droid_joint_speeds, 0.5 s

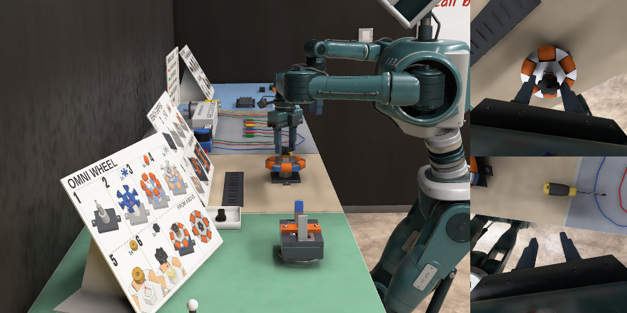R joints 102 85 -94 123 96 -96 9, 340 -366 1020, 0 1 -100, 49 -87 -1, 44. L joints 90 -2 -96 80 -89 84 -138, 421 -94 949, 0 -1 -100, -64 -77 1, 50. Torso joints 412. Base. Camera 258 1963 1454, 15 -96 -25, -99 -15 -2

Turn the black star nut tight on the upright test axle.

[0.00, 0.00, 0.00, 0.00, 0.00, 0.00, 0.00, 0.60, 0.00, 0.00, 0.00, 0.00, 0.01, -0.01, 2.18, 0.55, 0.000, 0.000, 0.000, 0.000]
